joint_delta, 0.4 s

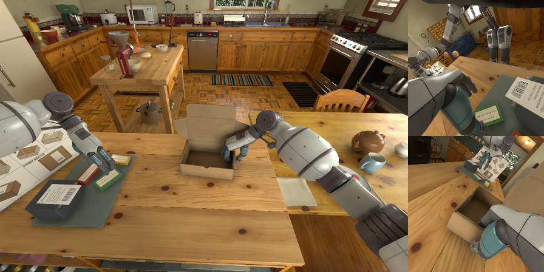R joints 64 28 -50 83 82 -77 -55, 711 -45 28, -1 0 -100, -4 100 0, 3, tips 22 48 152, 29 72 154, 6 72 152. L joints 61 75 -52 92 117 -90 -96, 531 491 114, -4 -1 -100, 33 95 -2, 82, tips 21 -7 153, 30 -109 155, 6 -109 154. Torso joints 525. Base. Head 9 41. Camera 165 13 648, 74 11 -66, 15 -99 0

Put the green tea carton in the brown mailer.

R500500500500500500500497t502520492i500483493m500488493 L484490496490485505457501t500500500i500500500m500500500 B500500500
